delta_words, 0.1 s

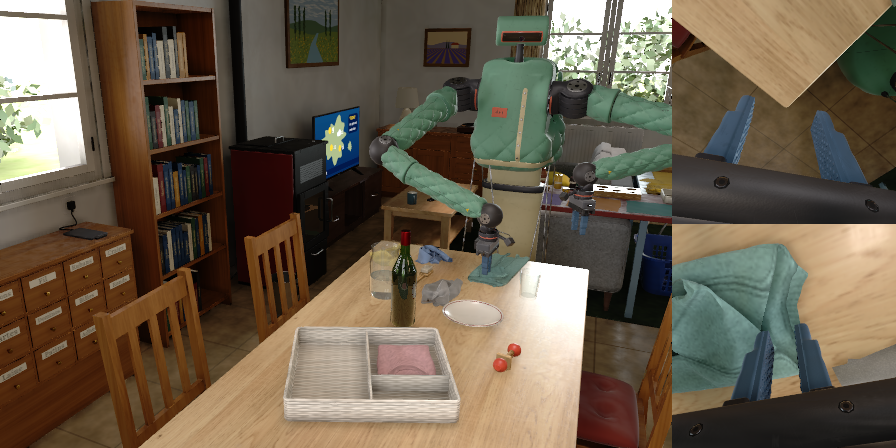R 543 760 1884, 3 100 5, -55 6 -83, 20. L 901 638 1984, 0 100 0, -7 0 100, 50. Base. Camera 811, 0 30 95, 100 0 0

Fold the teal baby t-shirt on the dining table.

R right 1 up 2 away 3 tipnear 2 tipleft 1 open 10 L right 0
